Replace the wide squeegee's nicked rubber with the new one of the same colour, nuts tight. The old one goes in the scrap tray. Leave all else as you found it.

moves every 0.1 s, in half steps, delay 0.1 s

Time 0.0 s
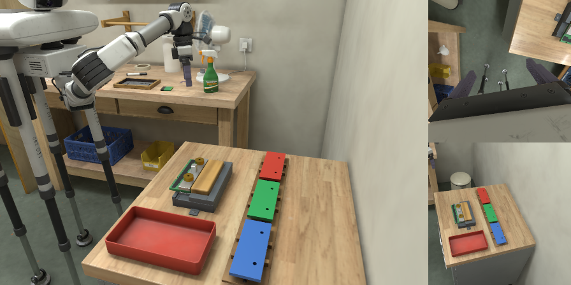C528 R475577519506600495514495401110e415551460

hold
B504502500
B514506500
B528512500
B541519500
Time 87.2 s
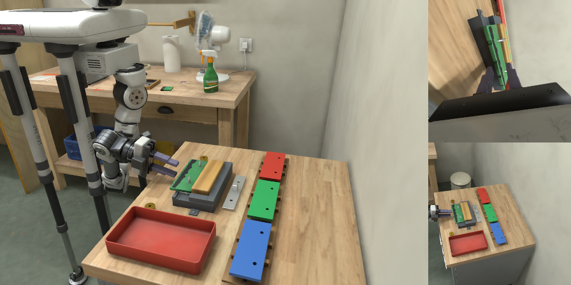C528 R471620436592526470524403492028e397676506

R525508493
R524506494
R514504496
hold
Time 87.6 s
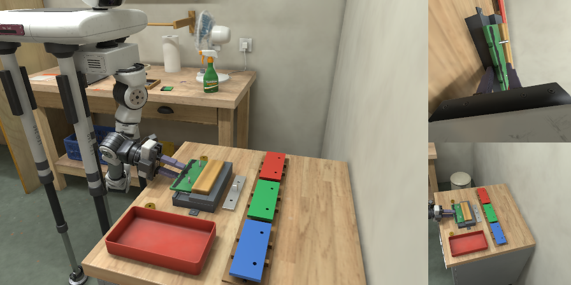C528 R475622434592526470524403492028e399676505

hold
R500500500500500500479
hold
hold
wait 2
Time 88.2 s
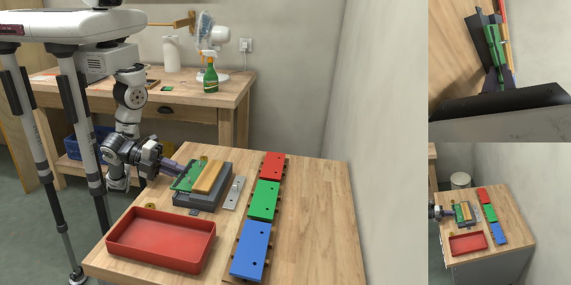C528 R476622434592526470524403492010e399676505

hold
R500502500501500502497
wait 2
R499498498498500490500
R499492498496500480500
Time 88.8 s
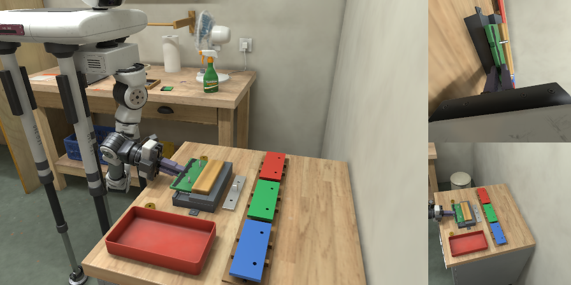C528 R476622434592525470524403492009e399676505

R499486498493500475500
R499480498492500477500
R500472500495500485500
R501468502497500493500
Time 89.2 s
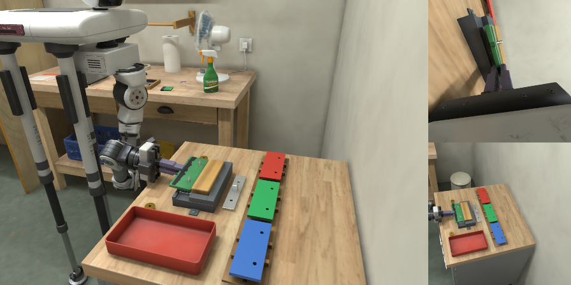C528 R475619434595510470509400497007e406679513

R501464502498500496500
R498468501
R498478501
hold
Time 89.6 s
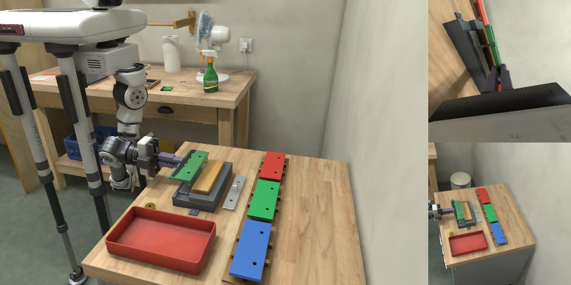C528 R475613434595506470506400498007e403678509

hold
hold
hold
R499480487502500504500
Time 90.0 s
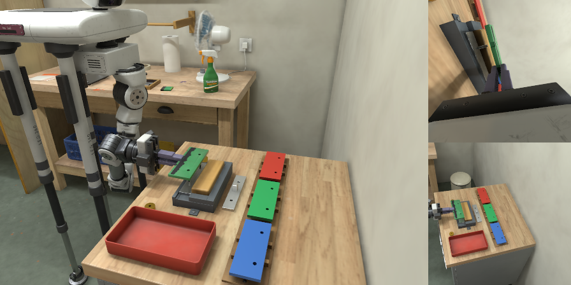C528 R475612434595506470506400498007e402677508

R497460469503502507500e428456422
R493452440505508517500e408428386
R490460419510514522500
R490470413511522524500
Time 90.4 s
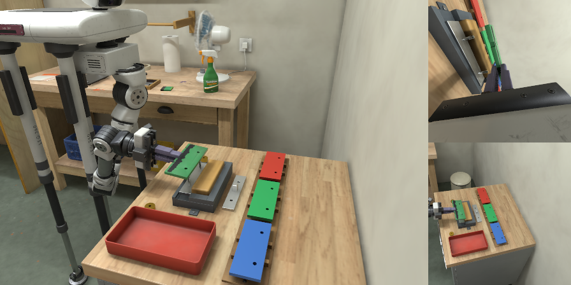C528 R474605426593515467514401495007e390670495

R491486421512526521500
R491496430511530519500
R491502436510532517500
R492500442509534516500
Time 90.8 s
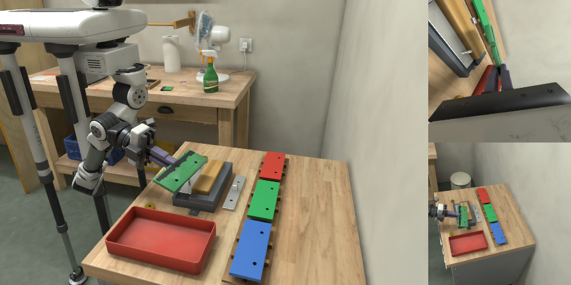C528 R473602410582531453526405483007e382655477

R493502449510534513500
R495502454512536512500
R496502456511536510500
R495500459510538509500
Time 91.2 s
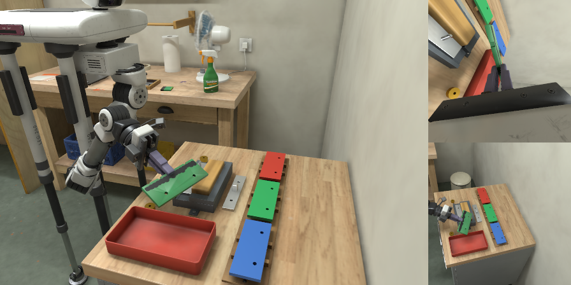C528 R471602400565543438530410469007e382647468

R495500459508538508500
R496500460510538507500
R494502461510540507500
R495506463511540504500
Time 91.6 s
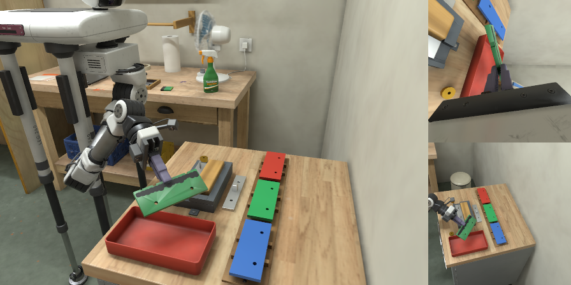C528 R470602392545550426524413456007e386639461

R496508467512540503500e523452463
R499510468514542502500e511434460
R497510469514542502500e502416460
R494512467511544504500e508418464
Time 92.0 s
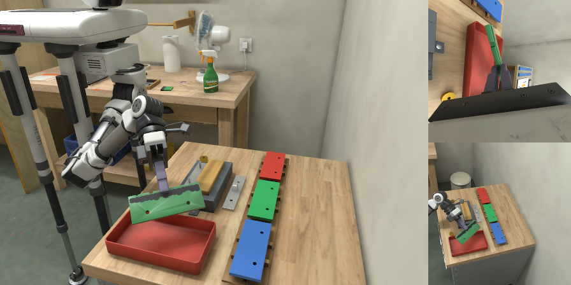C528 R469604385521558421512418443007e391630453

R495512469508544503500e511416467
R498512470505542502500e518418470
R496508471503540503500e522424475
R497506479501530502500e521440482
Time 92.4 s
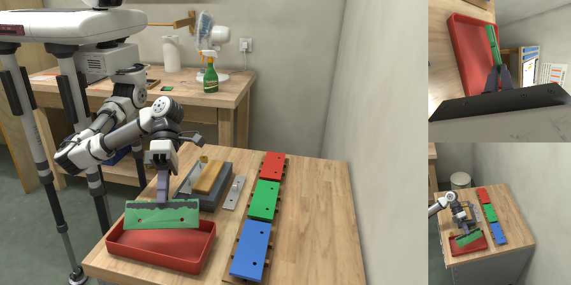C528 R468606378496562422495421438007e393613446

R499504487498522501500e515460489
R499500494
hold
hold
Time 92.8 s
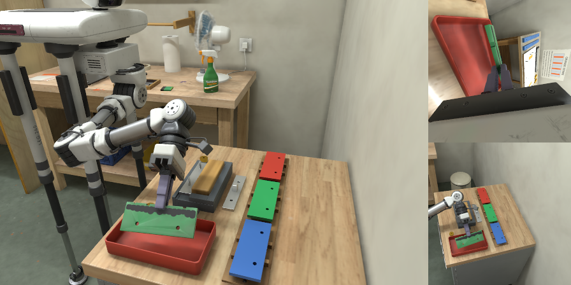C528 R468607376485561422487421440007e396604444

R498500501
hold
hold
hold
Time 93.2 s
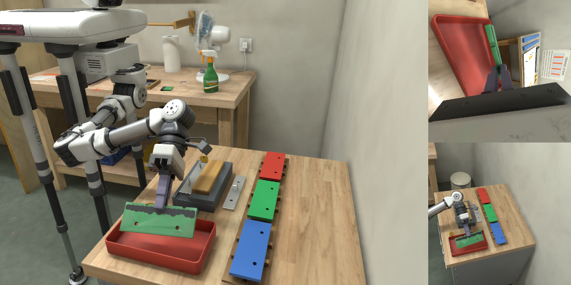C528 R468607376485561422488421440007e396604444

R502518499501500502500e496490500
R502538499e486488502
R499552498e484488503
R500554500e484488503
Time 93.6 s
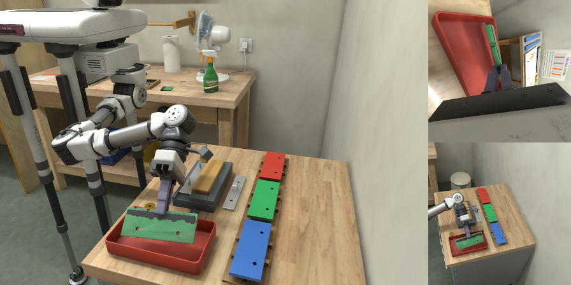C528 R468611376485561423488421440007e395603444

R500546500500502500500e486486502
R500534500e494490501
R500526500e494490501
R498520501e492490501
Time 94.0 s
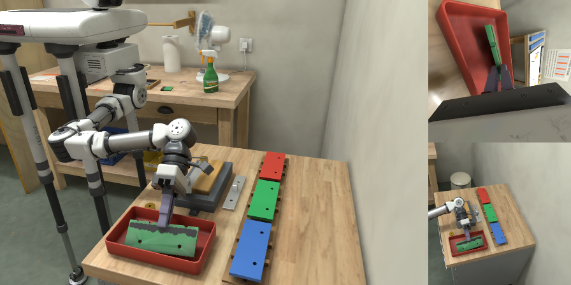C528 R468620376484561423488421440007e392601444

R500512500
hold
R500504500
hold
hold
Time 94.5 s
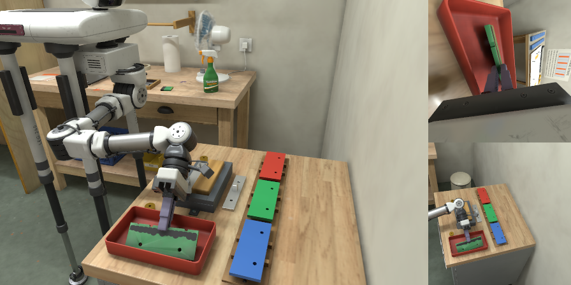C528 R468622376484561422488421440007e391599444

R500500500500500500500
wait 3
R500500500500500500521
hold
hold
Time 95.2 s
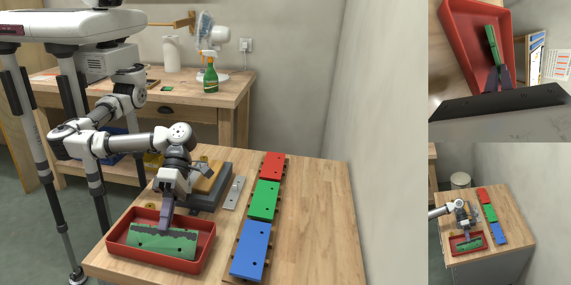C528 R468622376484560422488420441007e391599444

hold
hold
hold
hold
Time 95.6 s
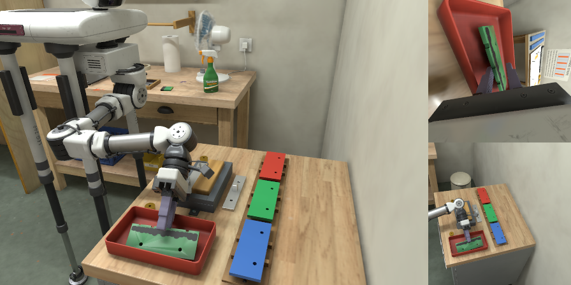C528 R468622376484561422488420441028e391599444

hold
R501502506502500499500e500494500
R501500513e496482500
R507486525503502497500e499466498
R511470535506504493500e503448497
R523444533510516478500
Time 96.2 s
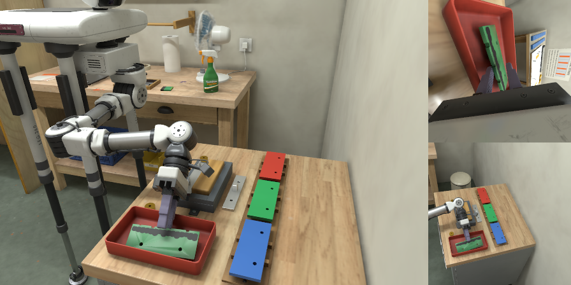C528 R468621378484562423487421440028e391596444

R532432527519530463505
R551436526525542452500
R564454531526546451514
R580482537527550453500
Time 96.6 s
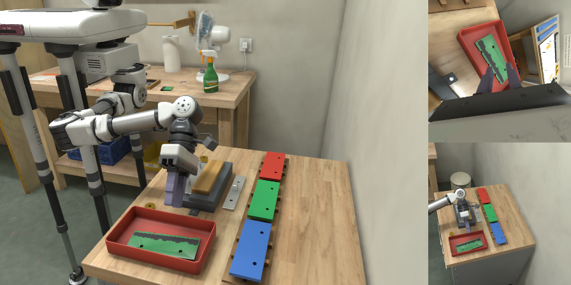C528 R475609384486573433460434437028e398590442

R588502540527554457511
R593514542528556459500
R593514542529558461510
R593512542528560466500
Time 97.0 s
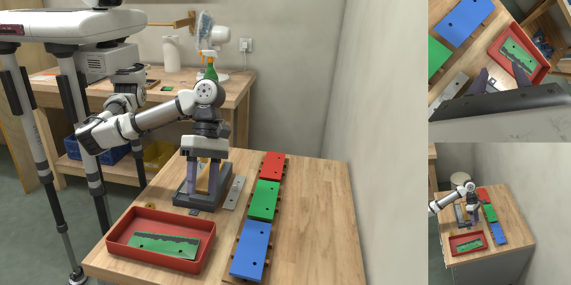C528 R492608392490588453422464449052e418593440

R595512541531560471509
R596512543531562475500
R593512542532564477509
R590508541530562480500
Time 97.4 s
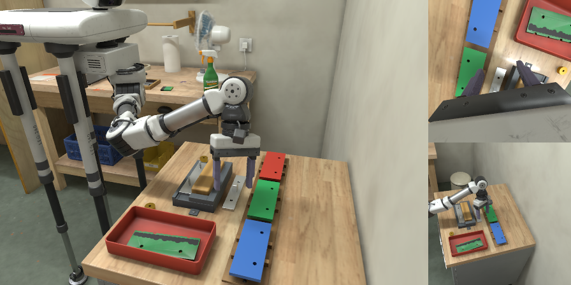C528 R511611401495597476402491483071e438594443

R584508537528558485504
R568508529522546490500
R546506521517532495500
R522502510509516496500
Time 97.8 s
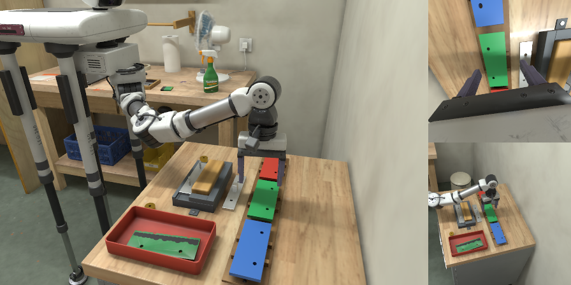C528 R528613408500600496402501521084e455591449

Re476440491
R500500500e448392486
hold
R495500498500502500500
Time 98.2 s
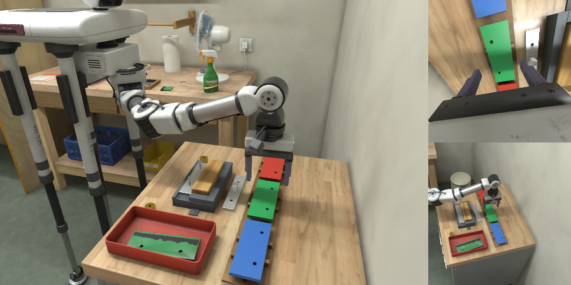C528 R531613410501600499404501528084e453580449

hold
hold
hold
hold
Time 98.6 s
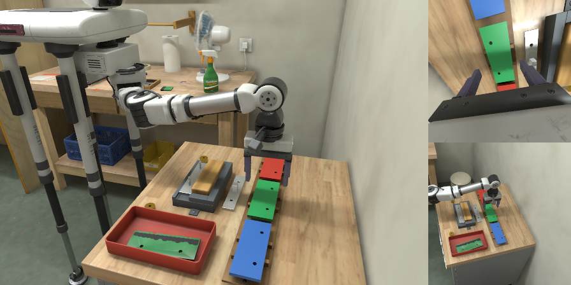C528 R530613409501600499404501529084e452577449

R500520500501500502497
R499540498501500502494
R499556498501502502500
R497556499
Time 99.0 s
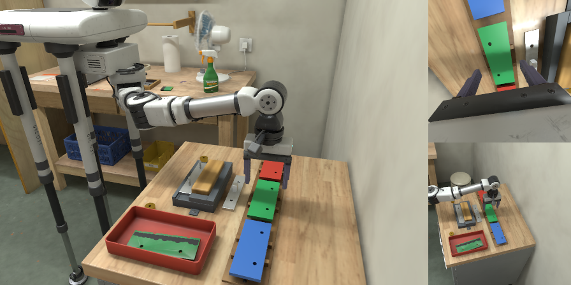C528 R530616409500600500404500529079e451578448

R498546501
R500534500
R500518500
hold
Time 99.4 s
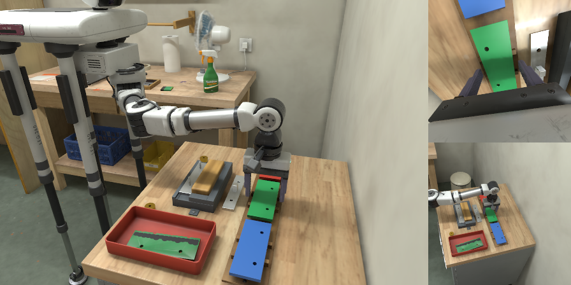C528 R530626409500600500405500530078e450583447

hold
R500498500502500499475
hold
R500500500
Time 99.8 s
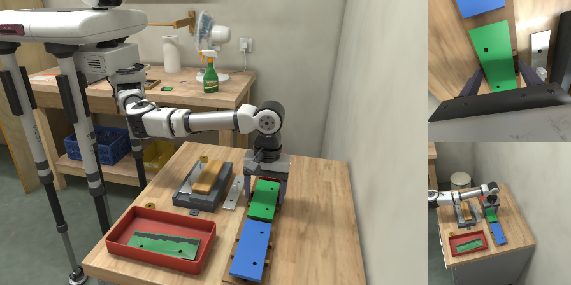C528 R530626409500600500405500530078e450584447

hold
hold
hold
hold
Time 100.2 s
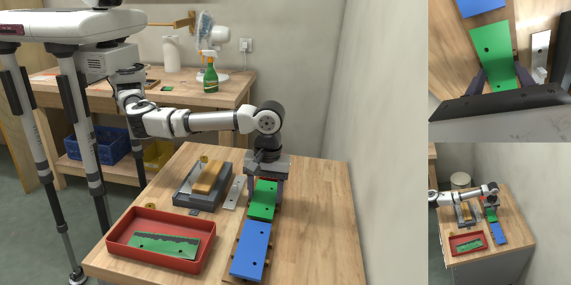C528 R530626409500600500405500530061e450584447

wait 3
R498478501
R495452502
R482430508
R465426515e462460493
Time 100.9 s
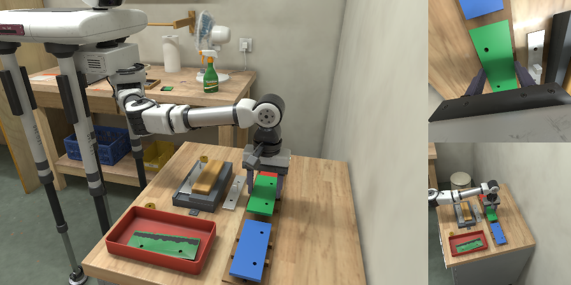C528 R529621409500600500405500530061e450582447

R438450528e422460482
R417476539e394458479
R398498547501500502500e376474481
R393502550
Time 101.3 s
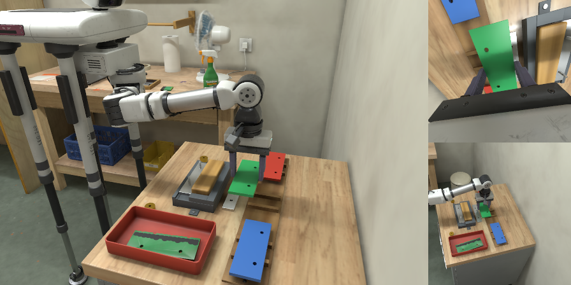C528 R516612415501600500405501530061e436574444

R391504550e376486496
R391502550e379474508
R394502551e386476515
R401502548
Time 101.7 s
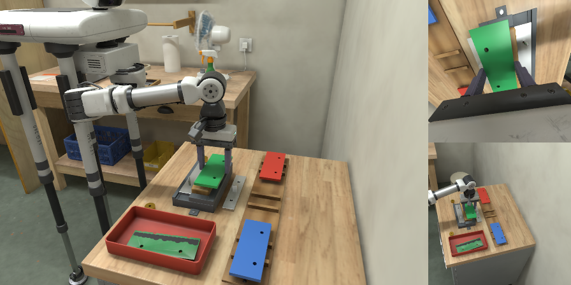C528 R495613425500600499405500530061e411570443

R422502537
R445500524
R473500512
hold
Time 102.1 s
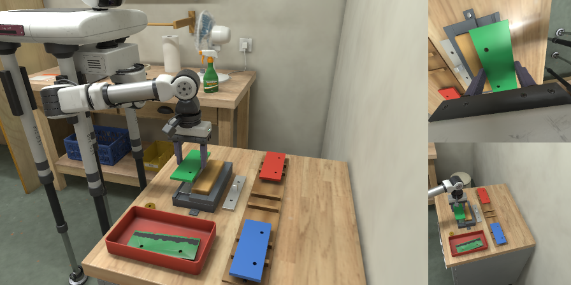C528 R481613432500600500405500530061e393569447

R500500500500502500500
R500500500
hold
hold
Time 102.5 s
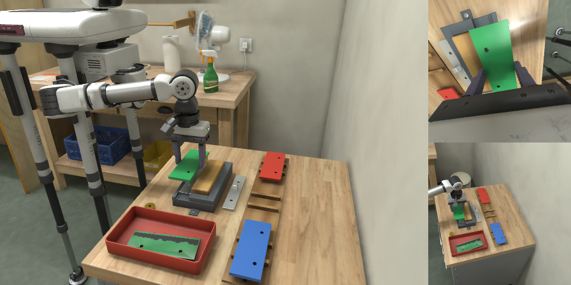C528 R480613432500600500405500531061e392569447

hold
R500502500
R498506501501498502500
R498510501
R501510502
R501510502
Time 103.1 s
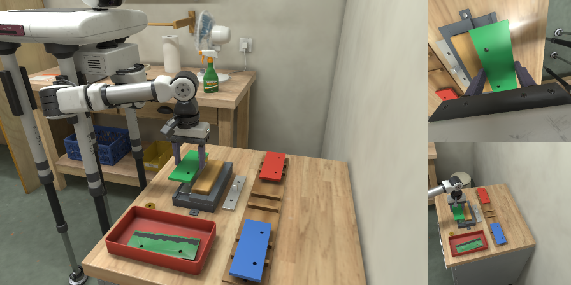C528 R480614432499600500405499530061e392569447

R498510501
R498510501
R498508501
R500510500
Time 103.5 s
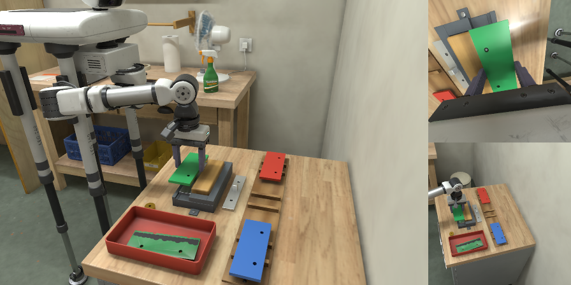C528 R480616433499600500405499530061e392570447

R499510498
R500510500
R500510500
R500512500
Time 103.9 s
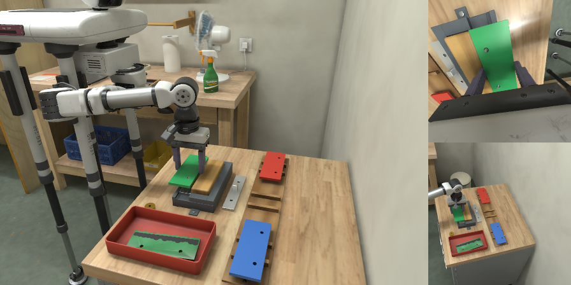C528 R480618433500600500405500530061e392571447

hold
R500500500501500502500
hold
hold
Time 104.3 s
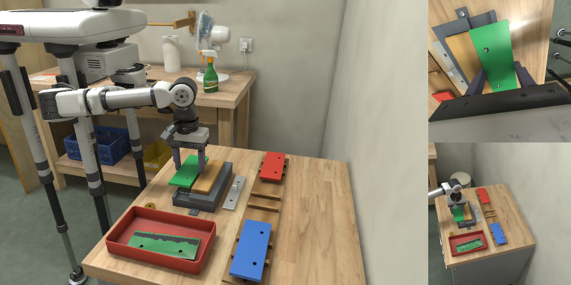C528 R480618433501600499405501530061e391571447

hold
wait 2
R500502500501500502510
R500502500501500502507
hold
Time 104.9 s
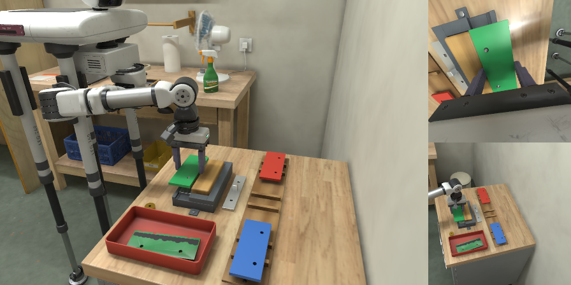C528 R480618432500600500405500530061e392571447

hold
R500502500
hold
hold
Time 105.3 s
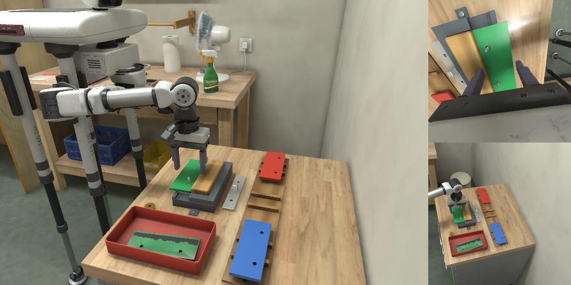C528 R480618433500600500405500530068e392570447

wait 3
R500482500
R502462499501496497500
R512454497498476490500
R521462493494454485493
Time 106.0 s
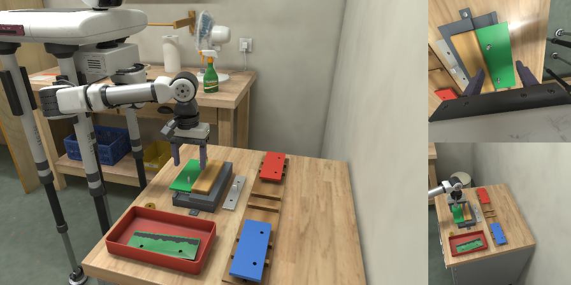C528 R480613432501600500404501528068e392569447

R536478488487436480500
R550488484483426477486
R558496483481422476500
R559498480477424477492
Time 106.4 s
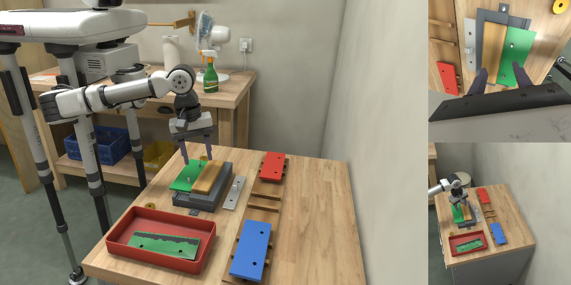C528 R488609430516599495403515482054e392572446

R559500480471426478500
R560500482466426478493
R560500482464426479500
R557506481463428481497
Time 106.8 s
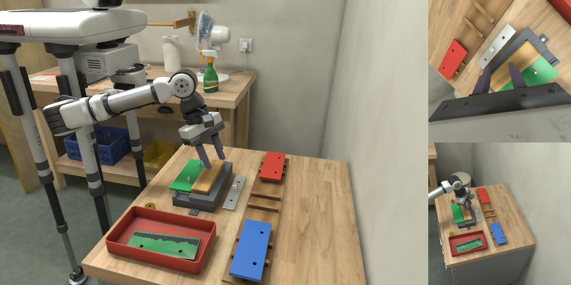C528 R500609426534593489428518433039e394580444

R546530484462436484500
R533556490463446486500
R518560496474462490500
R506546499484478494500
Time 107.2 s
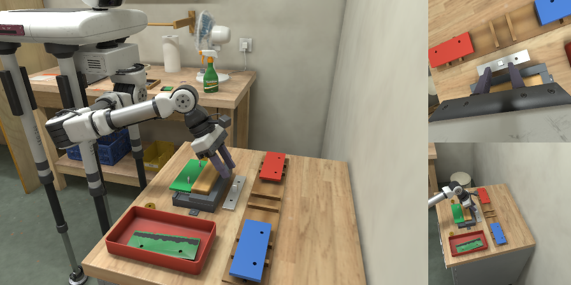C528 R508616423549585484464503407036e394589443

R502526499
R500510500497498499500
hold
hold
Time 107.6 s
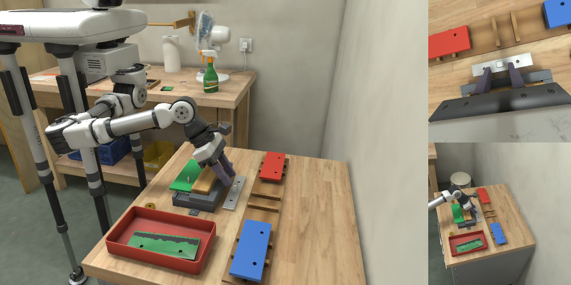C528 R509621423552584483470500405036e392594444

hold
R507516497
R516530493500498500497
R521538493
R519530494
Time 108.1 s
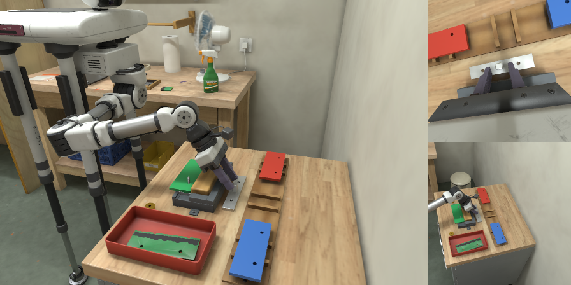C528 R511625422552584484471500404036e393595444

R509518496
R504506498502500499500
hold
R500500500500500500475
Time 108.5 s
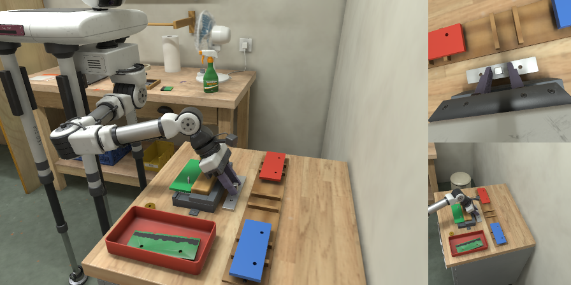C528 R513628422552584484471500404033e395597443

hold
hold
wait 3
R500480500
R500460500
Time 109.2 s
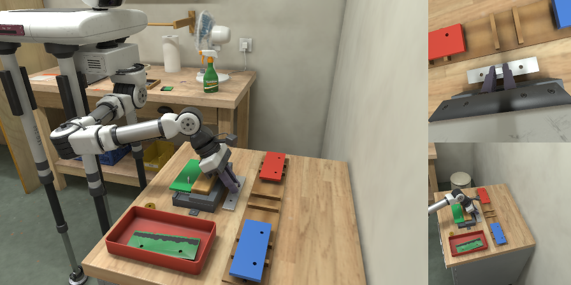C528 R513628422552584484471500404015e395598443

R496438502
R486430504
R469428509
R452438515
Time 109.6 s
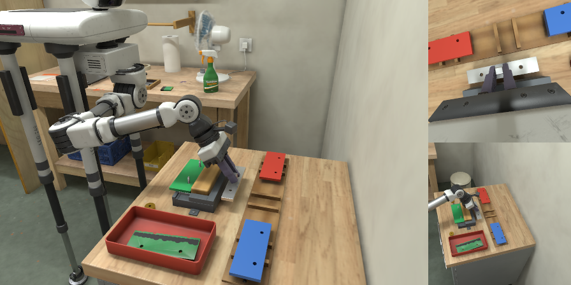C528 R512618422552584484471500404015e395592443

R431464522
R415488526500502500500
R410502529
R414504529
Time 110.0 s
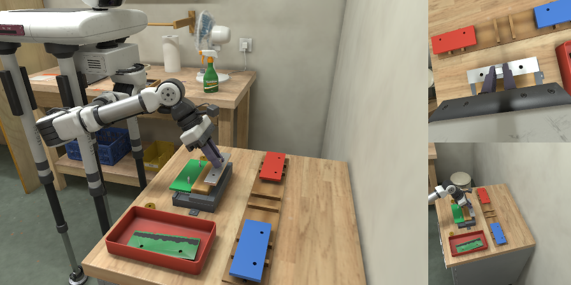C528 R499609426552584483470500405015e384589447

R434504523
R454504516
R477502508
hold
